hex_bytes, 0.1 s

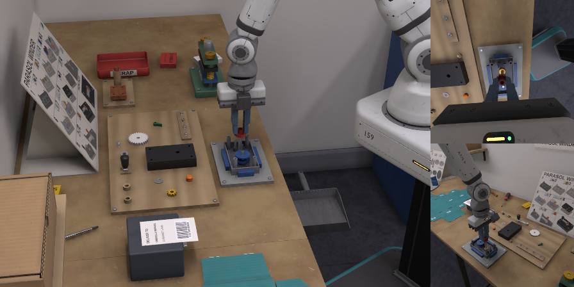R 66 934 1516, 0 100 0, 99 -1 15, 15. Base. Camera 1020, 0 54 84, 100 0 0

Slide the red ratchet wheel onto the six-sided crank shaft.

8017FB821800800800E56800800800
